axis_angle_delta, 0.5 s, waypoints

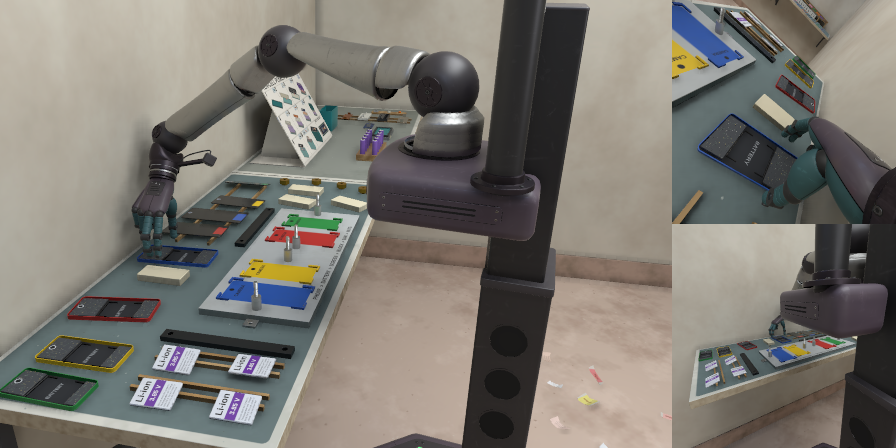R 647 10 35, 0 1 -100, -19 98 1, 86, tips 15 -4 124, 24 97 125, 6 98 125, -9 41 66, -21 39 59. Base. Camera -99 981 573, 31 -87 -39, -94 -34 1

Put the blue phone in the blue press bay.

position: 0.0 0.0 -2.7; rotation: -0.55 0.35 -0.76 0.1; thumb: 0.0 0.0 0.0; index: 0.0 0.0 0.0; middle: 0.1 0.0 0.0; ring: 0.0 0.0 0.0; little: 0.0 0.0 0.0
base: 0.0 0.0 0.0
